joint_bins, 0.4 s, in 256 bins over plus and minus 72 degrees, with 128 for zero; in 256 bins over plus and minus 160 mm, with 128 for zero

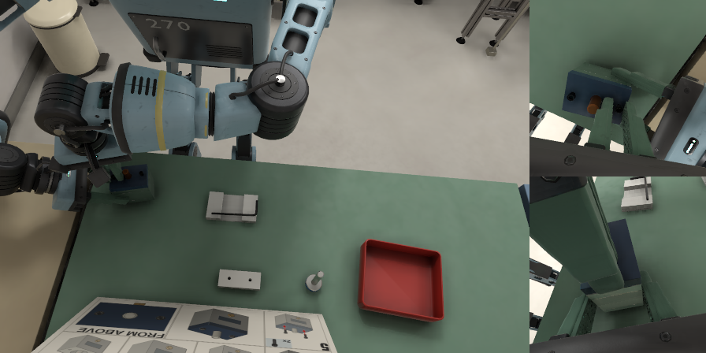R joints 90 50 -79 102 125 -58 -70, 451 -106 31, -19 80 -57, 97 23 0, 48. L joints 113 -6 -84 78 87 -96 100, 451 -109 85, 1 1 -100, 29 -96 -1, 13. Torso joints 433. Base. Camera 768 176 740, -46 1 -89, -7 100 5

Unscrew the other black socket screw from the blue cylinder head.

128 128 128 128 128 128 128 88 129 128 127 129 129 129 38 31 127 128 128 128
